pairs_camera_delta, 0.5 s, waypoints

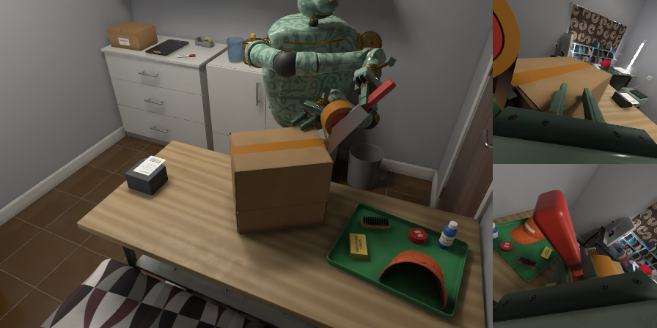R 378 -182 1111, -24 84 -49, -71 -50 -50, 22. L 183 -137 1243, -70 51 -50, -71 -41 58, 30. Base. Camera 919, -2 -80 -60

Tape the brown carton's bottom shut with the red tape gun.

R: position x=-1 y=+20 z=+13 rotation rx=-0.1 ry=-1.0 rz=+1.4 grip=-22 | L: position x=+0 y=+11 z=+5 rotation rx=+1.9 ry=+1.0 rz=-1.6 grip=+1 | base forward=+0 left=+0 turn_left=+0.0
